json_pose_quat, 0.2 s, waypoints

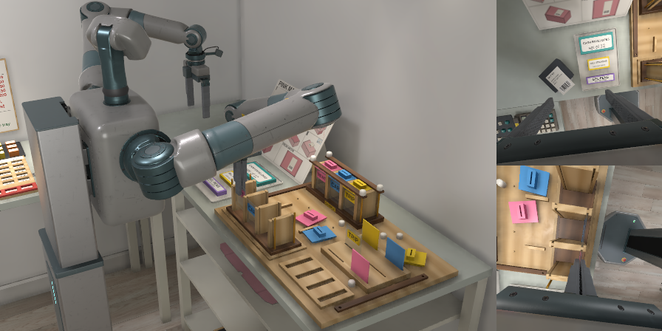R 426 59 129, 0 0 -100, -100 0 0, 2. L 455 446 268, 0 0 -100, 0 -100 0, 128. Base. Camera -306 -1423 1040, 41 80 -45, 89 -46 -1
{"right": {"position": [0.426, 0.059, 0.129], "rotation": [0.001, 0.708, -0.707, -0.001], "gripper": 0.002}, "left": {"position": [0.455, 0.446, 0.268], "rotation": [0.001, 1.000, 0.000, -0.001], "gripper": 0.128}, "base": [0.000, 0.000, 0.000]}

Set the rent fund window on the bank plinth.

{"right": {"position": [0.426, 0.059, 0.106], "rotation": [0.000, 0.708, -0.706, -0.001], "gripper": 0.000}, "left": {"position": [0.455, 0.445, 0.269], "rotation": [0.000, 1.000, 0.000, 0.000]}}
